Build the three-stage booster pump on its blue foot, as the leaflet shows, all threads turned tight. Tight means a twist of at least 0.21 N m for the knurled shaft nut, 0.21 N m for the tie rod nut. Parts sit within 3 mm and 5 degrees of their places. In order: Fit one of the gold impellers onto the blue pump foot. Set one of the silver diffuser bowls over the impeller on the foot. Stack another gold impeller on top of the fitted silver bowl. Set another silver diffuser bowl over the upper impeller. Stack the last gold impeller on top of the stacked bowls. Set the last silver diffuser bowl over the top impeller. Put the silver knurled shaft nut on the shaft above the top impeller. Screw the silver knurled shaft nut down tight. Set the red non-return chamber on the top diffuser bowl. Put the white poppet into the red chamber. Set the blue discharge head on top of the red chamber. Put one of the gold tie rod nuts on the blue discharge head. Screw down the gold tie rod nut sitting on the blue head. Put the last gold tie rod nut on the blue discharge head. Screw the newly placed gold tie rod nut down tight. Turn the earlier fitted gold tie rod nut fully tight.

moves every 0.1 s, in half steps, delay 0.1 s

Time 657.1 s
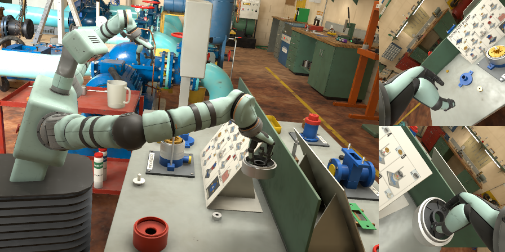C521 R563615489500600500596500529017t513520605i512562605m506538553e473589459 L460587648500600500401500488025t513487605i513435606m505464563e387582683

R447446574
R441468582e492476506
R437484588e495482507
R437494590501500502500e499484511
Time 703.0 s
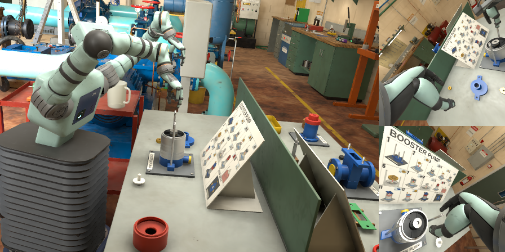C521 R497611583500600500566500425024t512514604i513565605m505537562e431554545 L494587668500600500408500538025t513487605i513435606m505464563e447582734

R495526396500512500500
R493528397500510500500
R493528397498510501500
R493526397498510501500
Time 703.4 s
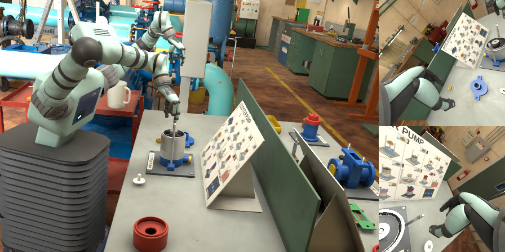C521 R496616563500600501561501421024t512514604i513565605m505537562e426559528 L494587667500600500408500538025t513487605i513435606m505464563e447582734

R495526396499512498500
R493528394499512498500
R493528397500510500500
R493528397498510501500
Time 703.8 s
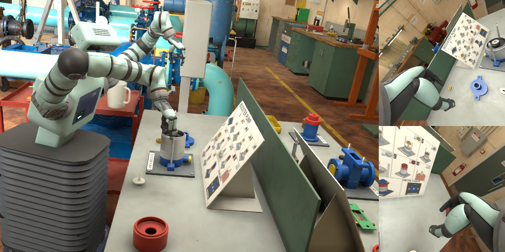C521 R495624537500600501554500416024t512514604i513565605m505537562e420566515 L494587667500600500408500538025t513487605i513435606m505464563e447582734

R493526397497510500500
R494526399499510498500
R494528399500512500500
R493528397500512500500
